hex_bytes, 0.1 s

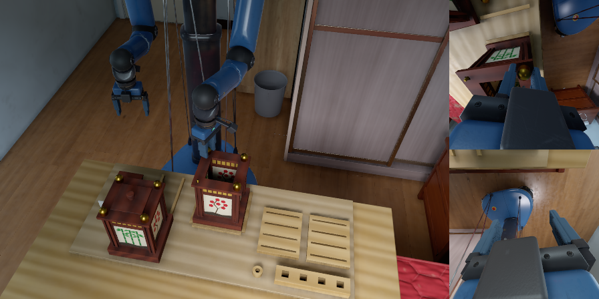R -341 956 1108, 0 100 0, -100 0 3, 94. L -58 939 893, 0 100 0, 55 0 84, 31. Base. Camera 1940, 0 72 69, 100 0 0

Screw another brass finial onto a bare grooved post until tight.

8008008008008008000007FE80C7FD801802530AAE800800800
